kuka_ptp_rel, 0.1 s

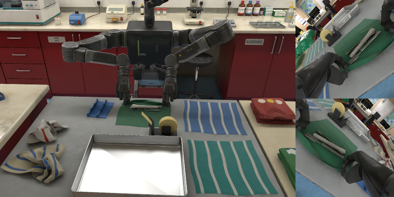R joints 101 42 -97 126 -131 79 -95, 474 -105 813, 0 0 -100, 100 8 0, 1, tips 17 44 120, 23 59 123, 6 59 122, -10 40 61, -21 40 56. L joints -52 146 52 126 54 -58 100, 477 108 812, 0 0 -100, -100 10 0, 0, tips 17 -46 118, 23 -61 123, 6 -60 122, -10 -40 61, -21 -40 55. Torso joints 170. Base. Camera 1634 68 1520, -86 -4 -51, -5 100 0

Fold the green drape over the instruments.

R: GRIP(6.5)
R: SET_thumb({thumb_x -0.3, thumb_y -2.6, thumb_z 0.7})
R: SET_index({index_x -0.7, index_y 1.3, index_z 0.7})
R: SET_little({little_x -0.3, little_y 1.0, little_z -1.3})
L: PTP_REL {A1 -0.22, A2 0.13, A3 -0.03, A4 -0.10, A5 -0.22, A6 0.00, A7 0.17}
L: SET_thumb({thumb_x -0.7, thumb_y 3.4, thumb_z 2.4})
L: SET_index({index_x 0.3, index_y -0.4, index_z 1.6})
L: SET_middle({middle_x 0.2, middle_y -1.7, middle_z 1.7})
L: SET_little({little_x -1.0, little_y -0.3, little_z -1.3})
